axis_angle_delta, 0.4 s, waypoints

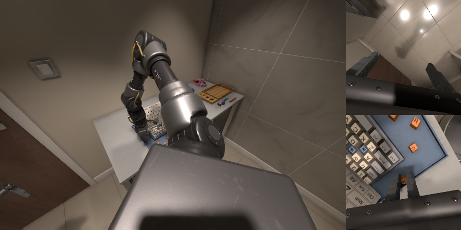R 358 -494 44, -12 -7 -99, -51 86 0, 15. L 642 -7 117, 0 0 -100, 0 100 0, 110. Head -74 39. Camera 74 -83 617, 22 -74 -63, -96 -28 0

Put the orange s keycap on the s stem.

right position: -0.8 -4.4 3.0; rotation: 0.00 -0.01 1.00 10.5; gripper: 1.3
left position: 0.0 0.0 -0.1
